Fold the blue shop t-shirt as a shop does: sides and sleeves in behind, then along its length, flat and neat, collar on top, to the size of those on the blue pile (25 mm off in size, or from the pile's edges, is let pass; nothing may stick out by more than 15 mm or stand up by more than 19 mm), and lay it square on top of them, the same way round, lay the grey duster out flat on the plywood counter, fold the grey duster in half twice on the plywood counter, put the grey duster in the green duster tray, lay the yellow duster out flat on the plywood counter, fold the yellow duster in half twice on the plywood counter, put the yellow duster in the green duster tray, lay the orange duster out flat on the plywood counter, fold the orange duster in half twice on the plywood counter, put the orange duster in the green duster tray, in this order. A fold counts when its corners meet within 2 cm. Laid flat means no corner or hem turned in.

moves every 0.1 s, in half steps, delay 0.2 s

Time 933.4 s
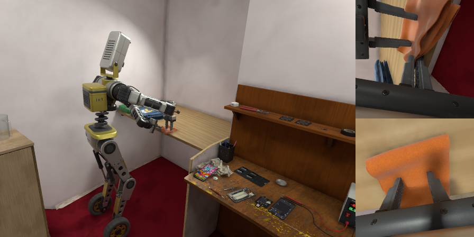C519 R490667664500600500572500431044e489601593 L473664661563542565471591469004e404620685

R502464494500498500500
R510458482501488498500
R521454469503476497500
R527454452503470497500
R531456441503470497500
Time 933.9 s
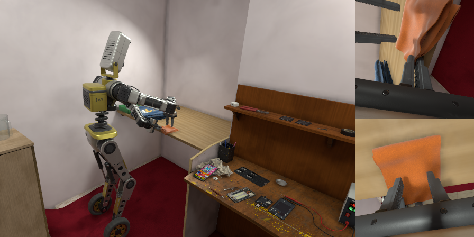C519 R492657662501600501576500435044e491597591 L473664661563542565471591469004e404620685

R526462439505470498500 L500494500494500506500
R519468441507470498500e510476425 L500484500487500512500
R513472439507470498500 L500476500486500514500
R508474437507470498500 L500472500485500514500
R506476436510470497500 L503470503481500517500
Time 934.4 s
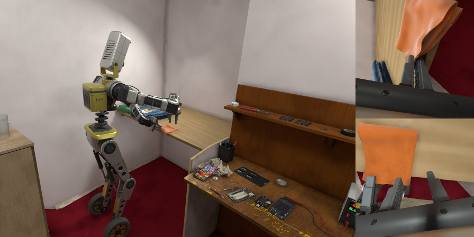C519 R498646646503600507591500460044e495591572 L473661661560550562465587464004e404619687

R507478439510470497500 L506470508481498519500
R508478441507472498500 L509470510480498520500
R507480443504474499500 L514468514480500520500
R507480445504474499500 L516468516478500520500
R507480445506474500500 L515468518478500520500
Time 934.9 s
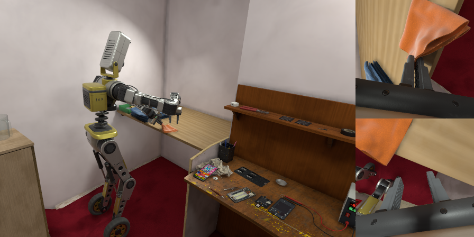C519 R500639629502599515599500486044e492586551 L475653662550569552452572450004e405614692

R507482445506474502500 L516468521478500520500
R505486451504476501500 L516466521478500520500
R504492472503484499500 L515468522477500522500
L517468525477500522500
R500500500 L515466524478500520500
